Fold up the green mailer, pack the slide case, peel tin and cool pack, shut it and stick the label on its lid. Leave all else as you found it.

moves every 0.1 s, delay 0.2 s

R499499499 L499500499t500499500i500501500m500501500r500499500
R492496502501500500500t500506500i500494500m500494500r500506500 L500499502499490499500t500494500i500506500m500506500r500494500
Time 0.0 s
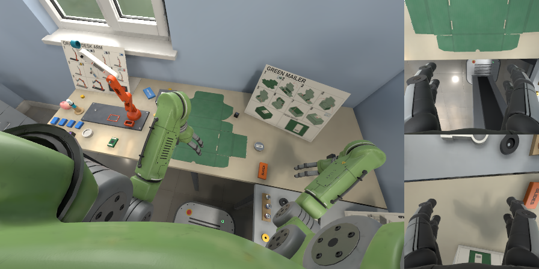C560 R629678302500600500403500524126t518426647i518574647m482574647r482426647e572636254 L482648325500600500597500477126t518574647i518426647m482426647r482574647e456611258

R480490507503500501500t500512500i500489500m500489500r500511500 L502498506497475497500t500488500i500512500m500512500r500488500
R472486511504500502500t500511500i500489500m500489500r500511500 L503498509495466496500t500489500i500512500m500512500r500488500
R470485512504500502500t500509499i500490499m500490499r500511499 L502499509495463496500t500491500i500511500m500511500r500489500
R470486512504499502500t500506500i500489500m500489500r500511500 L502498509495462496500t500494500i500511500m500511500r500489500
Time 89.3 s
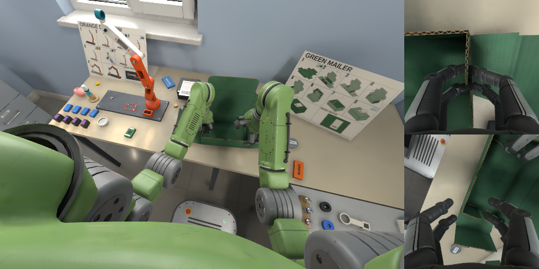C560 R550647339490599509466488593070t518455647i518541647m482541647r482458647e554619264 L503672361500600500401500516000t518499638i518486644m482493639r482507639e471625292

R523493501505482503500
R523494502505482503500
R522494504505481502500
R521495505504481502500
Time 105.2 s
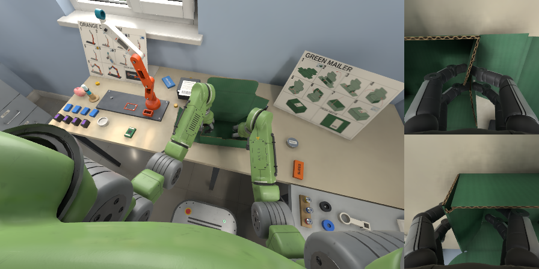C560 R554671352503595532401500510052t518466647i518534646m482535647r482466647e553630257 L504672362502600502401501517000t518499637i518486643m482493639r482507639e471626292

hold
hold
R502500499
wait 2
Ri500498500
hold
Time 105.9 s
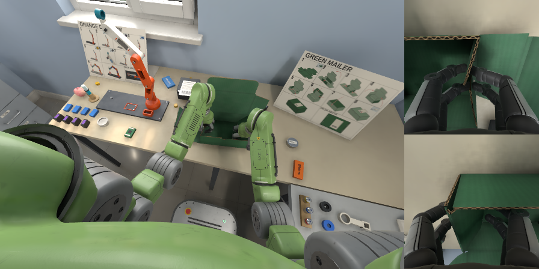C560 R554671352503595532401500510053t518466647i518535647m482535647r482466647e553630257 L504672362502600502401502517000t518499637i518486643m482493639r482507639e471626292

Rt500504500i500499500m500496500r500504500 Li500511496m500506497r500494497
R502500499501500500500t500505500i500499500m500495500r500505500 Li500510497
R503500499t500505500i500500499m500495500r500505500
R503500499t500505500i500499500m500495500r500505500 Lm500507497
R503500498501501500500t500505500i500499500m500495500r500505500 L500504500500499501500i500511496
R504500498t500505500i500499500m500494500r500505500
R504500498t500505500i500499500m500494500r500505500
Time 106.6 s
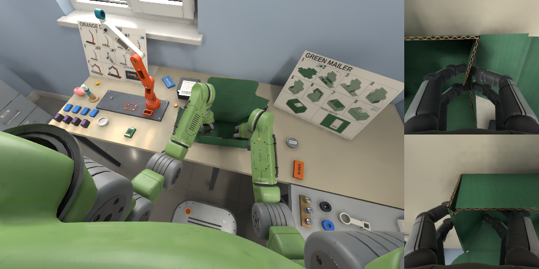C560 R555671351503594533401500510049t518471647i518536646m482530647r482471647e553631256 L504672362502600502401502517000t518498637i518485644m482493639r482508638e471626292

R504501499t500505500m500499500r500505500
R504501499501500500500t500505500r500505500
R504500498t500505500r500505500
R503500498t500505500r500505500
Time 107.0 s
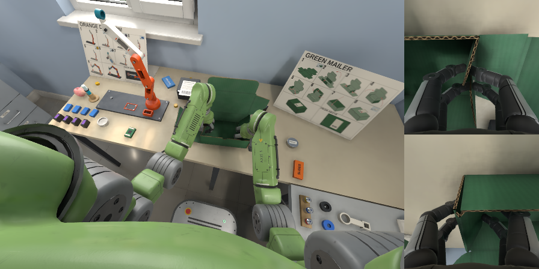C560 R557672351504594534401500511042t518478647i518536647m482527647r482477647e554631255 L504672362502600502401501516000t518498637i518484643m482493639r482507638e472626292

R503500499t500505500m500498499r500505500
R504500499501500499500t500505500r500505500
R504500498t500505500r500505500
R503500498t500505500m500498499r500505500
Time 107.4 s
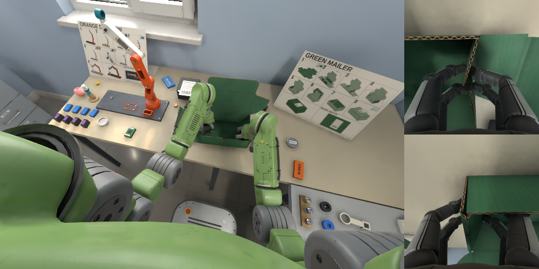C560 R558672350503594534401500511036t518484647i518536647m482529648r482483647e554631254 L504672362502600502401501516000t518498637i518484643m482493639r482507638e472626292

R502500499t500505500r500505500
Rt500505500m500499500r500505500
Rt501500500r500505500
Rt500502499i500497500m500496499r500502499
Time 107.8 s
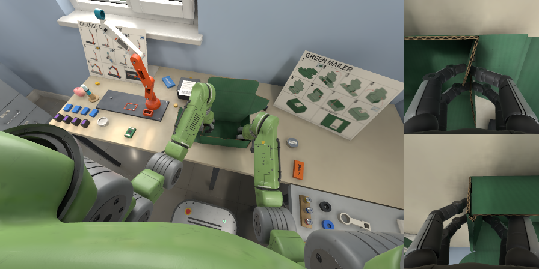C560 R559672350504593535401500511030t518490647i518536647m482530647r482488647e554632253 L504672362502600502401501516000t518498637i518484643m482493639r482507638e472626292

R499502500t500507497i500489498m500487497r500509496
R499504500t500512494i500481496m500480494r500516491
R498505500t500513493i500480495m500480493r500519490
R497506499t500513494i500485496m500485495r500518491
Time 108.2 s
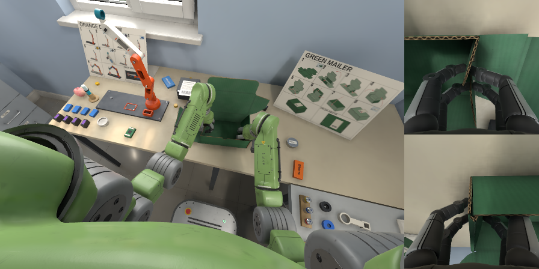C560 R559672350504593535401500511026t518492646i518534647m482528647r482491646e554632253 L504672362502600502401501516000t518498637i518484643m482493639r482507638e471626292

R496505499i500492498m500490497r500515493
R495506499500500501500r500514495
Rt500508497r500513495
hold
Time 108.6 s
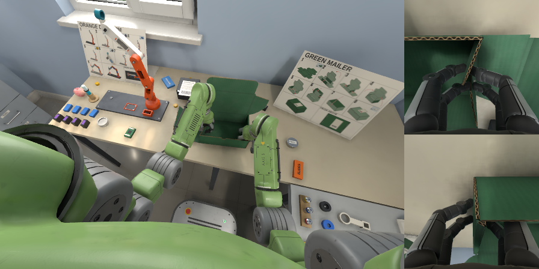C560 R560673350505593536401501511005t518498643i518519643m482518644r482498643e553632253 L504672362501600502401501516000t518498637i518484643m482493639r482508638e471626292

hold
Lt500493495i500508498m500504498r500496498
Lt500498499i500502500m500501500r500499500
Lt500501500i500499500m500499500r500501500
Lt500501500i500499500m500498500r500501500
Lt500501500
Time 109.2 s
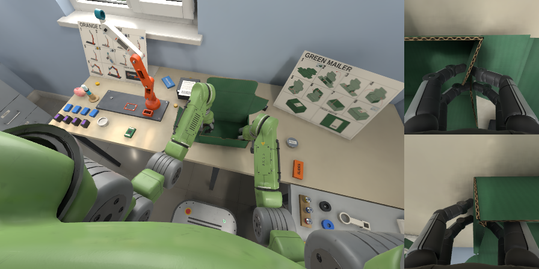C560 R560673351505593536401500512004t518499644i518519643m482518644r482498644e554632253 L504672362501600502401501516000t518499637i518484643m482493639r482509639e471626293

Ri500492497m500489497r500511495
hold
L499500500
L499495500
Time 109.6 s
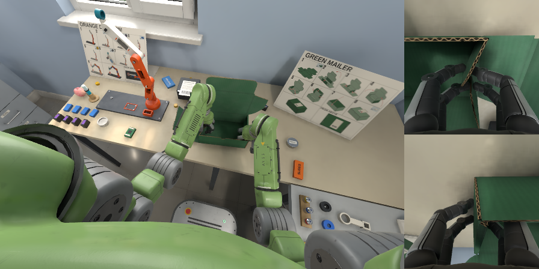C560 R559673351504593536401500512004t518499644i518520644m482519645r482499643e554632253 L504673362501600502401501516002t518500637i518482644m482491639r482510639e471626292

Rt501506497i500491497r500510496 L499479500
L502464500500500499500
L507459501500500498500
L516463503499500495500m500501500
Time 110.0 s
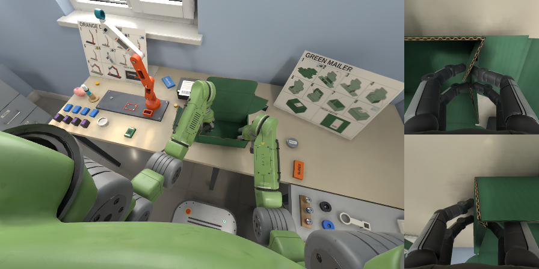C560 R559673350504593536401500512004t518499644i518520643m482519645r482499643e554632253 L504668362501600502401501516003t518501638i518482644m482491639r482510639e472625292

L529472506498499491500t500505502i500500501m500499502r500502502
L539481507498499488500t500512506i500498502m500495505r500506505
L544487506498499487500t500515507m500492506r500507506
L544490505499499488500t500513506i500498502m500492505r500507505
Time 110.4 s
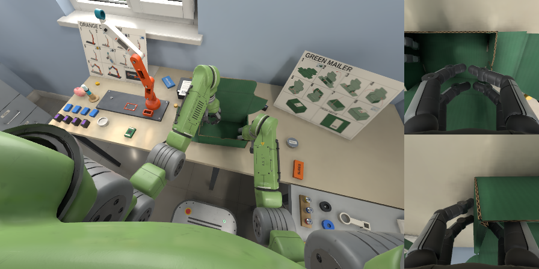C560 R559673351504593536401500511004t518499644i518520643m482519645r482499644e554632253 L513654364511599501402510515005t518503639i518482644m482491640r482511640e474618297

Ri500490496r500509496 L542495503499499490500t500509503m500494503r500505503
L542498501500500492500t500505502m500496502
L541500500500500493500m500497501r500502501
L541500500500499494500
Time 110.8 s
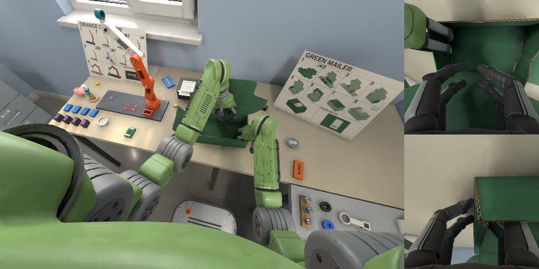C560 R559673350504593536401500511004t519499644i518520643m482519645r482499644e554632253 L532651365525597499404525513023t518518646i518480646m482482646r482519646e480618303

L541501500500499494500t500501500
L541501500500499493500
Rt500505498r500508497 L541501500500500493500
L536501500500500494500
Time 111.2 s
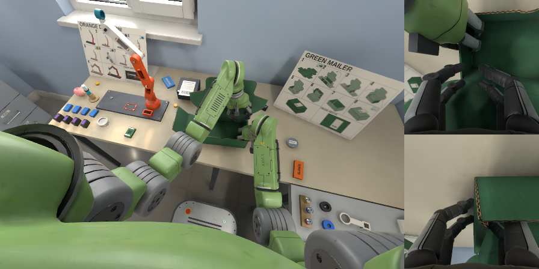C560 R559673350504593536401500511004t519499643i518520643m482519645r482499644e554632253 L550651366533594499406533513024t518520646i518480646m482480646r482520646e487617306

L521501500
hold
hold
hold
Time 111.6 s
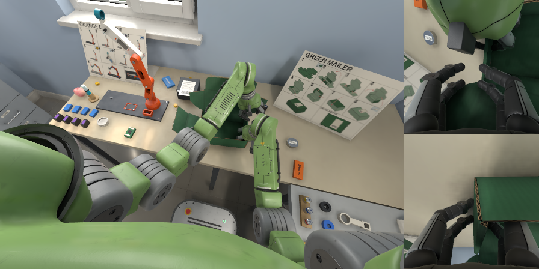C560 R559673350504593536401500511004t518499644i518520643m482519645r482499644e553632253 L562651366538592498408538512025t518520646i518480646m482480646r482520646e493614308

hold
hold
L498501500
hold
hold
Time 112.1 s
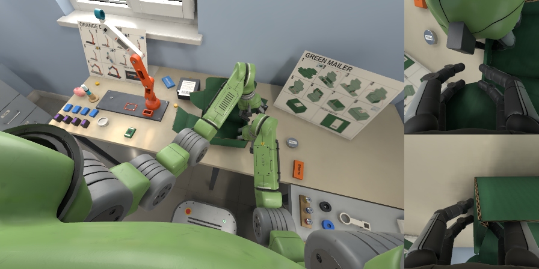C560 R559673350504593536401500511004t518499644i518520643m482519645r482499644e554632253 L562651366539592498409539512025t518520646i518480646m482480646r482520646e493615308

hold
L499506499
Ri500489496m499488496r499507497 L497512500
L497515500
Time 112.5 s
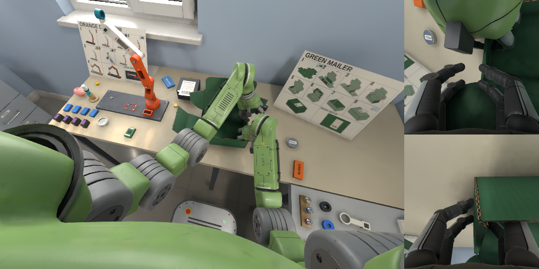C560 R559673350504593536401500511004t518499644i518520643m482519645r482499644e554632253 L562651366539592499409539512025t518520646i518480646m482480646r482520646e492615308

L498512500
L497511499
L496514499r500503501
L497517499t501504502r500506502
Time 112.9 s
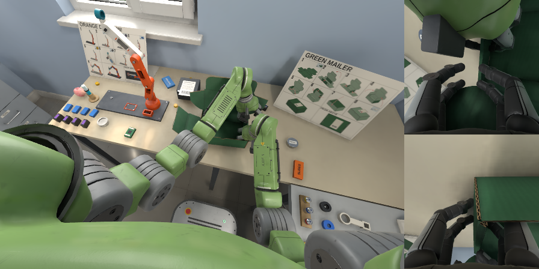C560 R559673350504593536401500511004t518499644i518520643m482519645r482498644e554632253 L561656366539592499409539513024t518519646i518480646m482480646r482518645e492617307

L497519499r500509503
L497521499t501510505r500513505
L497523499t501513506r500516506
L498520499t500511505r500522509
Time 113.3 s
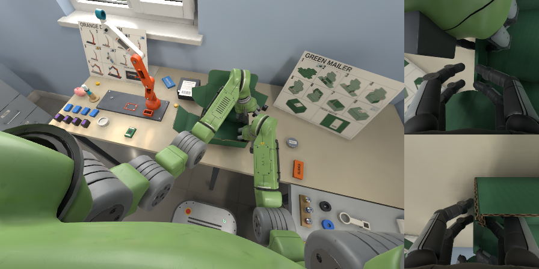C560 R559674351504593536401500512004t518499644i518519643m482518645r482498644e554632254 L560658367539592499409539513016t518512642i518480646m482480646r482510642e491618308

Rm499490496r499510496 Lt499500500r500530513
L499513498t499497498r500535514
Lt500496498r500540515
Lt500498499r500545515
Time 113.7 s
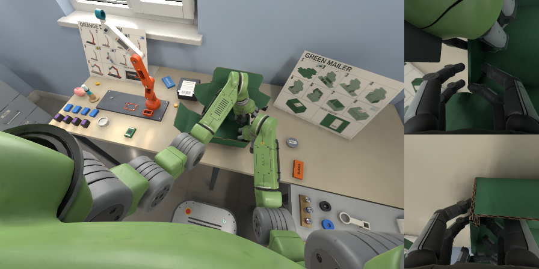C560 R559674351504593536401500512005t518499644i518519643m482517644r482497645e554632254 L559661367540592500409539513029t519525649i518480646m482480646r482500636e490619307

L498516498r500547514
L497519499r500551513
Lr500553512
Lr500555512
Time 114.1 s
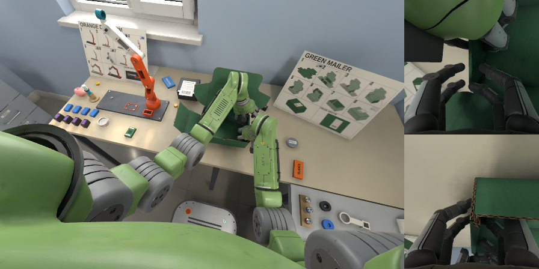C560 R559674351504593536401500512005t518498644i518519643m482517644r482497645e554632254 L560660367540591501409540513025t518521647i518480646m482480646r482502637e490619307

Lr500558511
Lr500559510
Lr500560509
L498522499
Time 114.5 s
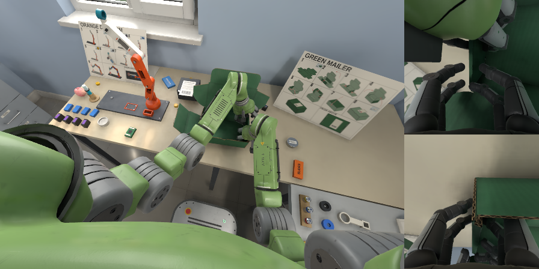C560 R559674351505593536401500512005t518498644i518519643m482518644r482497645e554632254 L559660368541591501409540514025t518521647i518480646m482480646r482503638e490620307

L498525499r500557509
L497526499r500555509
Lr500557510
hold
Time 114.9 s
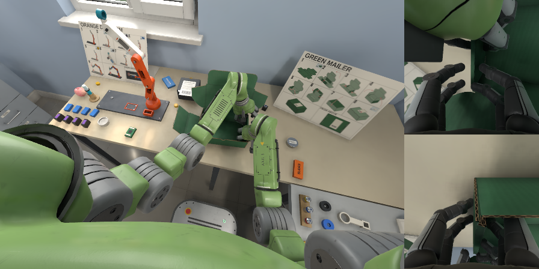C560 R559674352505593536401500512005t518499644i518519643m482518645r482498644e554632254 L559660368541591501409540514025t518521647i518480646m482480646r482506637e490620307

hold
L498526499
Rt501505498m499489496r499509496 L498528499
Rm499489496r499509496 Lr500558512
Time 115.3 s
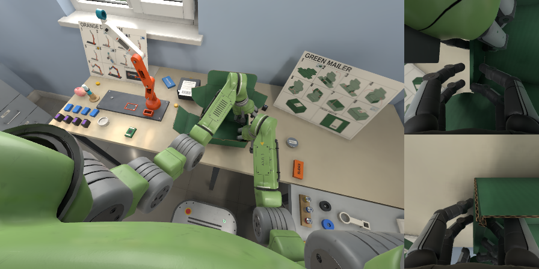C560 R559674352505593536401500512005t518499644i518519643m482518645r482498644e554632254 L559660368541591502409540514025t518521647i518480646m482480646r482505635e490620307

Rm499489496r499509496
Rm499489496r499509496
Rm499489496r499509496
Rm499489496r499509496 L498524498
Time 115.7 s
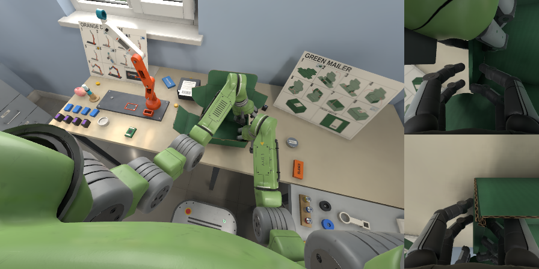C560 R559674352505593536401500512005t519498644i518519643m482518645r482498644e554632254 L559661368541591502410540514025t518521647i518480646m482480646r482504634e490620307

Rm499489496r499509496 L501516498
Rm499489496r499509496 L504506498
Rm499489496r499509496 L506498498
Rm499489497r499509497 L506494498r500552508
Rm499489497r499508497 L503490499
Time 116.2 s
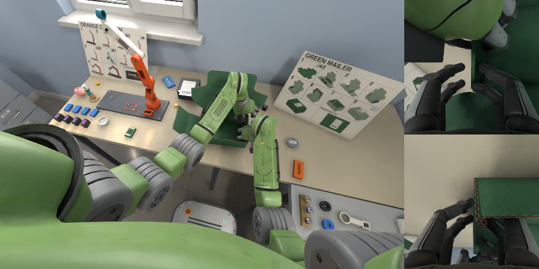C560 R559674351504593536401500512005t519499644i518519643m482518645r482498644e554632254 L560659367540591501409540514025t518521647i518480646m482480646r482510639e490619307

Rm499489496r499508497 L500485499i500501500m500501500r500520502
L500484499t500494498i500507498m500507498r500470498
Lt500493498i500510497m500510497r500458496
Lt500501500i500498500m500498500r500498499
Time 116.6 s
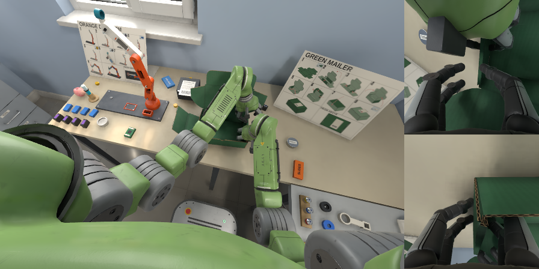C560 R559674350504593536401500512005t519499644i518519643m482519645r482498644e554632252 L561654366539592499409539513025t518521647i518480646m482480646r482557648e492616307

Lr500519499
L499501500i500493502m500493502r500519500
L500507500r500501499
L501513499r500489500
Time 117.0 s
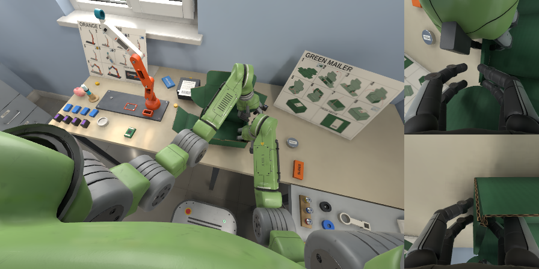C560 R559674350504593536401500512005t519499644i518519643m482518645r482498644e554632252 L561652366539592499409539512021t518519646i518483645m482483645r482537648e492616307

L500515499r500488500
L497514500r500488500
L495514500t500502501r500488500
L496517499r500488500
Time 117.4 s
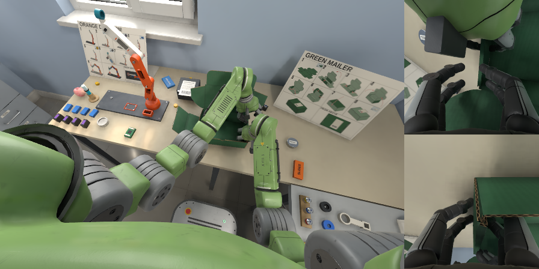C560 R559674350504593536401500512005t519499644i518519643m482518645r482498644e554632252 L561656366539592498409539512024t518520646i518480646m482480646r482536647e492617307

Rm499490497r499510496 L497519499t500503502i500507498m500507498r500495498
L497520499t500508503i500500501m500500501r500495499
L498507501t500502501i500499500m500499500
Lr500498501
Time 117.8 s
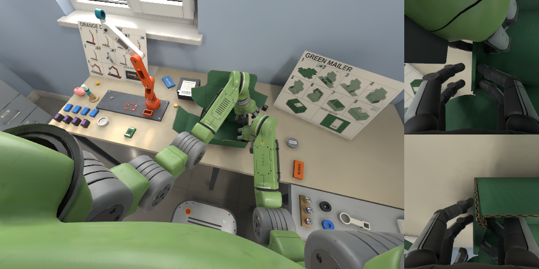C560 R559674351504593536401500512005t519499644i518519643m482518645r482498644e554632253 L560662366538592498409538512023t518519646i518481646m482481646r482523647e491619307

L499499499i500498500m500498500
hold
Rt500508496i500486494m499486495r500512494 L499498499t500497500i500502500m500502500r500498500
Rt500513492i500478489m499477490r500520488 L498489500t500495500i500504500m500504500r500495500
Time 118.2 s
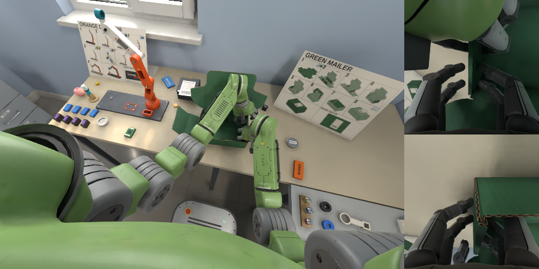C560 R559674350504593536401500512005t519499644i518519643m482519645r482498645e554632252 L559664366539592498409539512025t518521647i518480646m482480646r482521647e490620306

Rt500514492i500476488m499476489r500522487 L496480500t500495500i500505500r500495500
Rm499476489 L497474500t500495500i500504500m500504500r500495500
Rm499476490 L499475500500500499500t500495500i500505500m500504500r500495500
Rm499476490r500521488 L500485500t500495500i500505500m500504500r500495500
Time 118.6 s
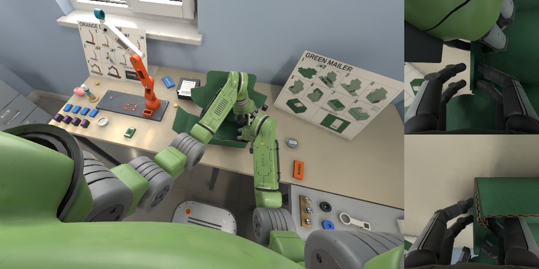C560 R559674350504593536401500512003t519499644i518519643m482518644r482499644e553632252 L558659366539592499409539512018t518517647i518483646m482483646r482517647e490619306

Rm499476490 L501496499499500498500t500495500m500504500r500495500
L502502499499501497500t500495500i500505500m500505500r500495500
L501503500500501497500t500495500i500505500r500495500
L501503500500501497500t500495500i500505500m500505500r500495500
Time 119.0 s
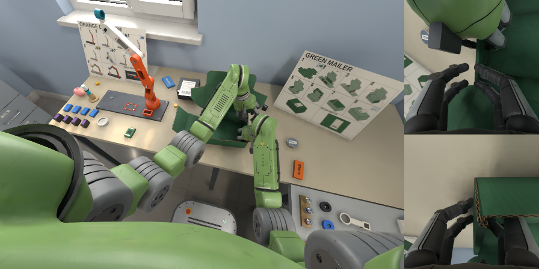C560 R559674350504593536401500512003t519499644i518519643m482518644r482499644e554632252 L558653366541591498409541512007t518511647i518488646m482487646r482512647e490617307

L501503499500500497500i500505500m500505500r500495500
L501505499i500504500m500505500
L501509499500500499500t500496498i500505498m500503498r500496498
L501510499t500494498i500507497m500505498r500493497
